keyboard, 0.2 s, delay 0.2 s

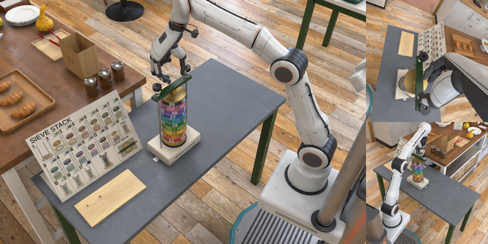R -37 903 1138, 29 95 7, -92 30 -25, 43, tips 24 33 177, 34 98 178, 9 98 178, -14 57 93, -30 55 85. Base. Camera 1303, 0 72 70, 100 0 0

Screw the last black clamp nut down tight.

> d14 w21 x2 thumb 0 -1 0
